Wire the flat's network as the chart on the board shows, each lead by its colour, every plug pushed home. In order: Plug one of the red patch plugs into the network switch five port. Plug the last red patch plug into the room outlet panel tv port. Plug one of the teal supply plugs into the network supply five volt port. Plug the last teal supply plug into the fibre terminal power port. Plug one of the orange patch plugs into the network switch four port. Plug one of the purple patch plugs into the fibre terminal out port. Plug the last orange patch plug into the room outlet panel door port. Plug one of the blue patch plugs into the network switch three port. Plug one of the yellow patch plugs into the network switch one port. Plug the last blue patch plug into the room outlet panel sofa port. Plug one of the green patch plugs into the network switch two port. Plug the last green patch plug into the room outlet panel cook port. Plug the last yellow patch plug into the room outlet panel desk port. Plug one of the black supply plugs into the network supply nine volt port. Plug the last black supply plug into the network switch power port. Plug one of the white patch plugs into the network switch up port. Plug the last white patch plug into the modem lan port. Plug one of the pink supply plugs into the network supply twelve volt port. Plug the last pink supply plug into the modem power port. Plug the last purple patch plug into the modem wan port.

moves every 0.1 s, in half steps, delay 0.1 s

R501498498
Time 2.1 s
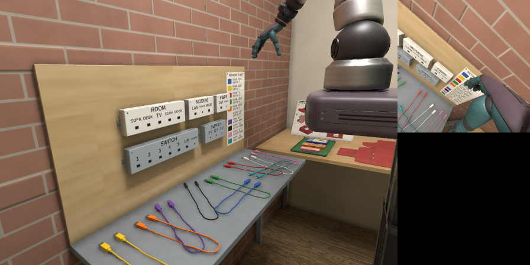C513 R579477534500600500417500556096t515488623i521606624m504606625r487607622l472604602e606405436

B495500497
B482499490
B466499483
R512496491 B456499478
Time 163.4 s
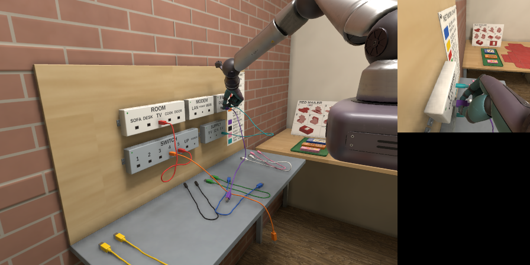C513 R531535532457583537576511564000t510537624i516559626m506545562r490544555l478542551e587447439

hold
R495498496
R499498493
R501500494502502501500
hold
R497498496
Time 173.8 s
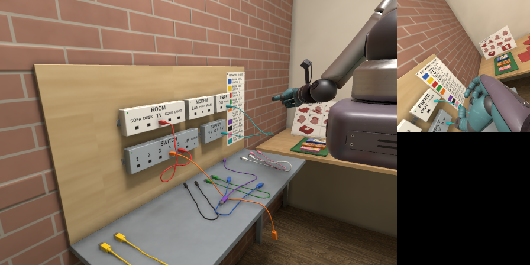C513 R577524494424528559562500579014t517526606i517567607m506543574r490540566l479539560e645442416

R496500498500498500500
R491504500501496498500
R478512500502490496500e488506516
R462524501501484494500e477512529
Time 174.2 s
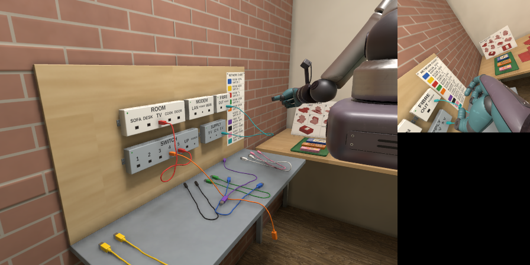C513 R576524494424528558561499580016t517525606i517569607m506543574r490540566l479539560e644443416

R439538501503474490500e463518544
R420554499504466487500e452526557
R402568492504458482500e438534568
R386584482506450478500e423542576
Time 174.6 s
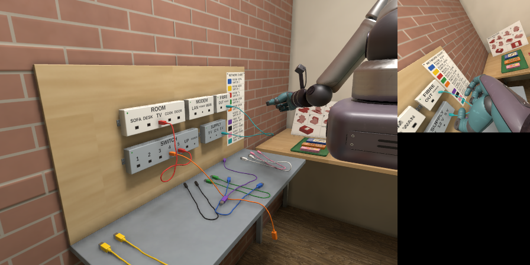C513 R569529494419531550551496586016t517525606i517569607m506543574r490540566l479539560e640445421

R375600470506440474500e406546579
R369616454506432470500e390550580
R368628437505426467500e376554575
R372638420507422463500e364556569
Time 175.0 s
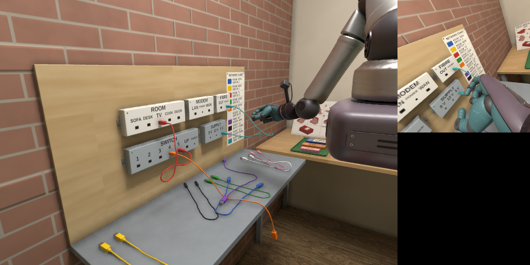C513 R547547488412542522518488598016t517525606i517569607m506543574r490540566l479539560e622454437

R384646405506418461500e353558559
R398648394508416457500e350560547
R418646391508416457500e350556533
R438638390510416458500e350552520
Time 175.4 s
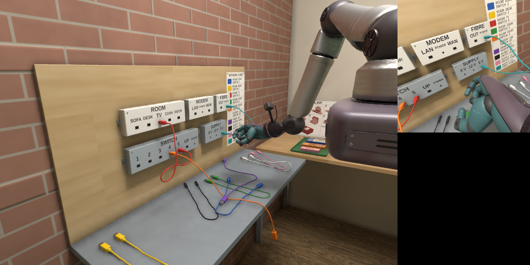C513 R529570473421560486472485595016t517525606i517569607m506543574r490540566l479539560e600463445

R458628395509420460500e360550509
R475614405510426462500e371544499
R487598418508434466500e384540492
R497580434508444470500e405534489
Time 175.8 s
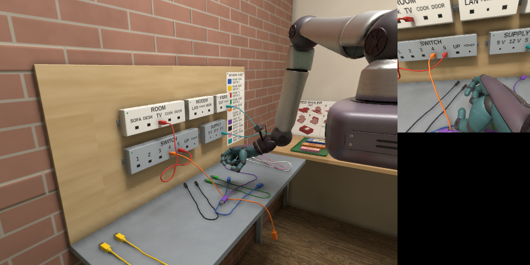C513 R523589458444574463437491577016t517525606i517569607m506543574r490540566l479539560e584470446

R502562450508454475500e424524487
R504544464506468483500e447518490
R503526479503480488500
hold
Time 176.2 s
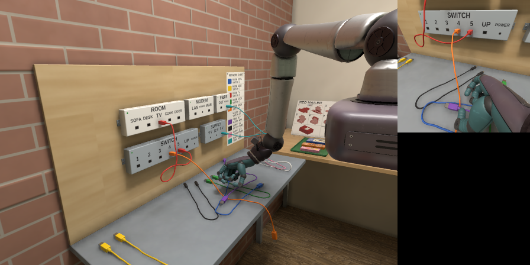C513 R524601449467582453417499556016t517525606i517569607m506543574r490540566l479539560e569475445

hold
hold
hold
R491510491502498501500
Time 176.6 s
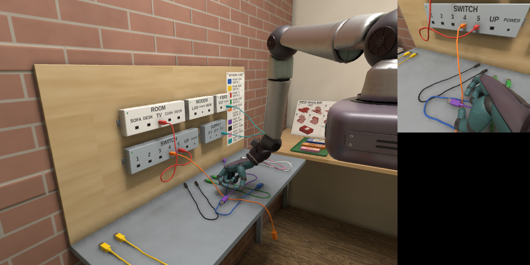C513 R524602448470583452415500553016t517525606i517569607m506543574r490540566l479539560e568475444

R479520483
R473532478502496501500
R473538478
R482538482500498500500
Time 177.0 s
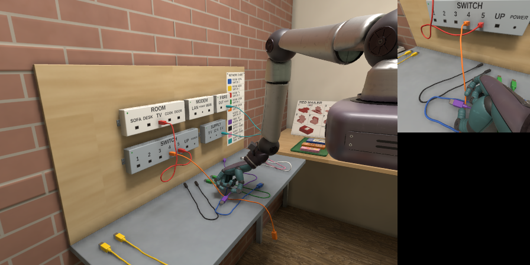C513 R521606445471583452414500552016t517525606i517569607m506543574r490540566l479539560e566479444

R488534488500498500500
R501522489
R510512489
R516504490
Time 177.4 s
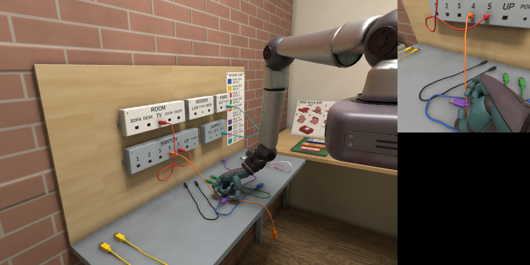C513 R520610444471583452414500551016t517525606i517569607m506543574r490540566l479539560e565483444

R519500489
R520500487
R518498486
R514498489
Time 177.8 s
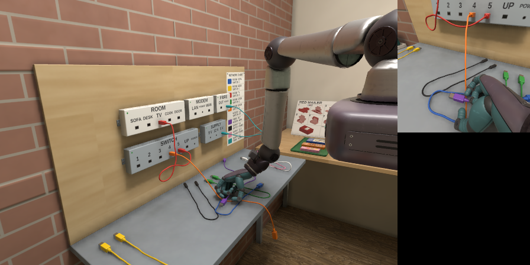C513 R523611442471583452414500551016t517525606i517569607m506543574r490540566l479539560e567483445

hold
hold
hold
hold
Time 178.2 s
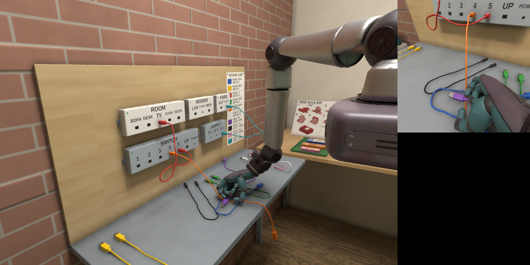C513 R523611442471583452414500551016t517525606i517569607m506543574r490540566l479539560e567483445

hold
hold
R503500499
hold
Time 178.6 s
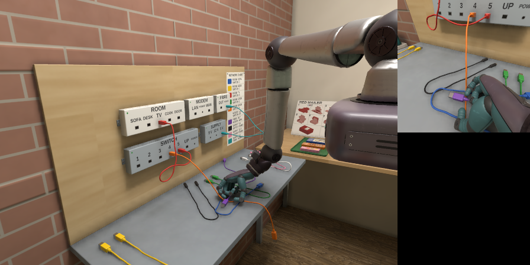C513 R524611442471583452414500551016t517525606i517569607m506543574r490540566l479539560e567483445

hold
hold
R501498498
R501488498
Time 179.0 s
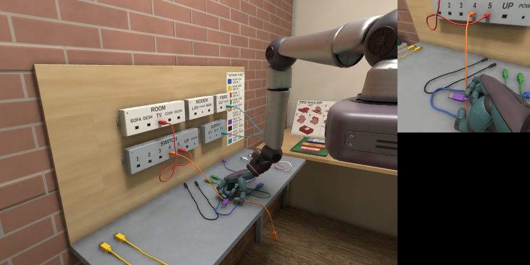C513 R524611442471583452414500551016t517525606i517569607m506543574r490540566l479539560e567483445

R499480497
R487480489500494500500
R476486481500490500500
R476500481
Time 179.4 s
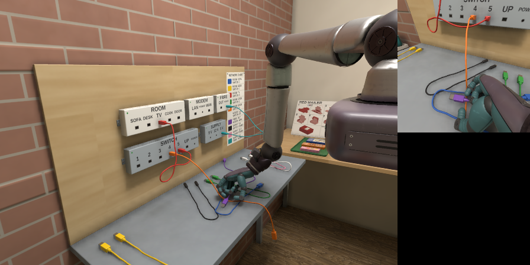C513 R522608441472583451413500549016t517525606i517569607m506543574r490540566l479539560e566480444

R484510488500494500500
R495516493
R502516496
R510512494
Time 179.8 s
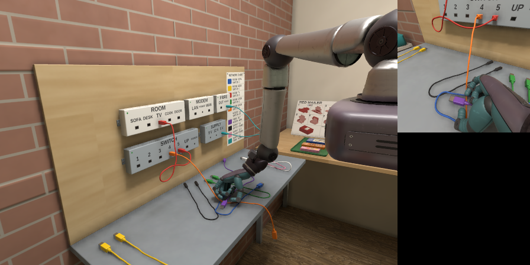C513 R520610439474583451412500547016t517525606i517569607m506543574r490540566l479539560e564482444

R516508490
hold
hold
R504500495
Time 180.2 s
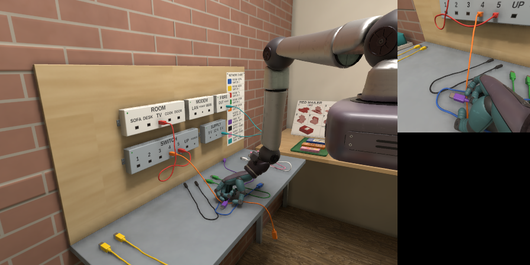C513 R522611438474583451412500547016t517525606i517569607m506543574r490540566l479539560e565483444

hold
hold
hold
hold
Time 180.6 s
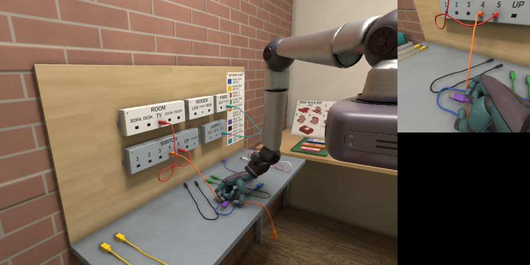C513 R522611438474583451412500547016t517525606i517569607m506543574r490540566l479539560e565483444

R501484498t500502500i500498500r500500499
R501468498t501507498i501493498m500500498r500500498l500500498
R501450498t500503499i500497499m500500499r500500499l501500500
R499444497t501509497i501492497m500500498r500500498l501500498
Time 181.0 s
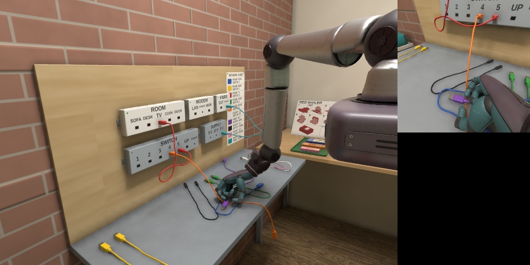C513 R522608438474583451412500547010t517529605i518565606m506543573r490540565l479539559e565480444

R489454490500498500500t500499500i500499500m500500501r500500501l500500501
R478472482t501505499i501493498m500500499r500500499l500500499
R478500482t500495502i499504502m500500502r500500502l500500501
R486520487l500500501
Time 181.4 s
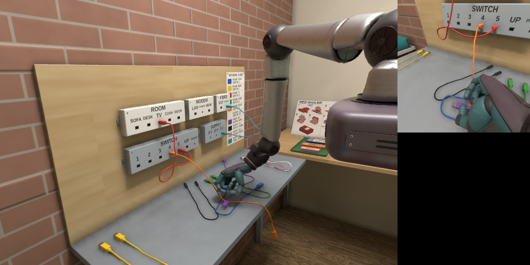C513 R520603436474583451411500546004t518532605i518561606m506543572r490540565l479539558e564475443

R495534493e502538505
R499538497
R501538498
R501534498
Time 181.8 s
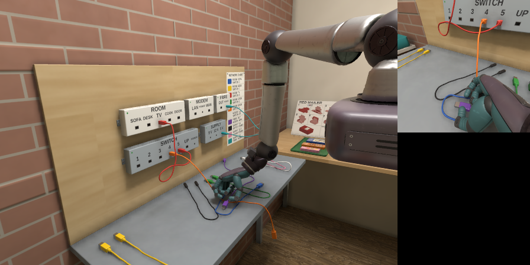C513 R519608436474583450411500546012t518528606i517566607m506543574r490540566l479539560e564480444

R501530498
R501522498
R501514498
hold
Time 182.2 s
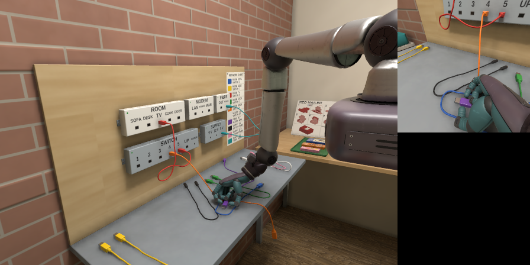C513 R519612436474583450411500546012t518528606i517566607m506543574r490540566l479539560e564484444

hold
hold
hold
Rm500501501r499500499
hold
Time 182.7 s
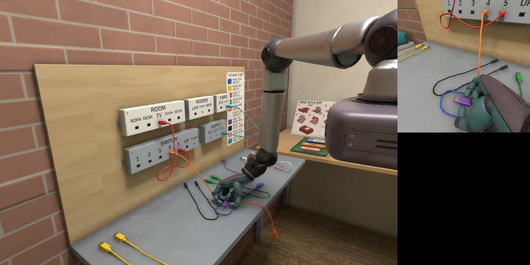C513 R519612436474583451411500546012t518528606i517566607m506543574r490540566l479539560e564484444

hold
hold
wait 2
Rr500501500
R502500501500496500500
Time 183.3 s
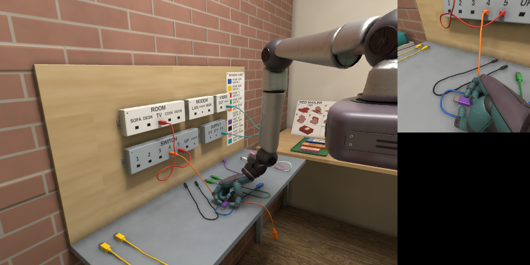C513 R519613436474583451411500546012t518528606i517566607m506544574r490540566l478539560e564484444

R502502505499486502500
R500504509497476501500r501500501
R501504507498478499500m500499500
hold
